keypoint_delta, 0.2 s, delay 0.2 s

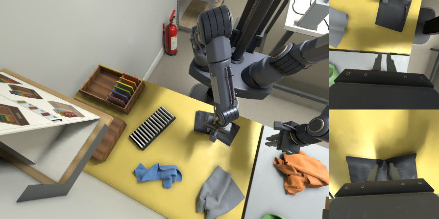R 216 781 233, 0 100 0, -91 0 40, 31. L 418 668 149, -16 98 8, 44 0 90, 14. Base. Camera 801, -4 91 42, 100 4 0

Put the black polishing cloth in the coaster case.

R508500520507501498492501503 L500500500 B500500500
